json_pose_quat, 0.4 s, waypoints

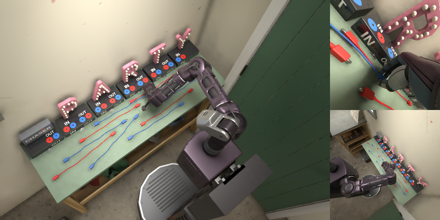R 522 -119 877, 4 -33 -94, 99 -10 7, 8, tips 13 29 104, 20 48 105, 5 51 105, -8 34 49, -18 33 44. Base. Camera -17 398 2285, 26 -34 -90, -62 -78 11
{"arm": {"position": [0.522, -0.119, 0.877], "rotation": [0.137, 0.734, 0.658, -0.097], "gripper": 0.008, "thumb": [0.013, 0.029, 0.104], "index": [0.020, 0.048, 0.105], "middle": [0.005, 0.051, 0.105], "ring": [-0.008, 0.034, 0.049], "little": [-0.018, 0.033, 0.044]}, "base": [0.000, 0.000, 0.000]}

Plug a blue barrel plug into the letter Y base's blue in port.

{"arm": {"position": [0.516, -0.149, 0.906], "rotation": [0.068, 0.809, 0.583, -0.025], "gripper": 0.000, "thumb": [0.015, 0.046, 0.098], "index": [0.019, 0.042, 0.103], "middle": [0.005, 0.042, 0.102], "ring": [-0.008, 0.035, 0.048], "little": [-0.018, 0.035, 0.043]}}
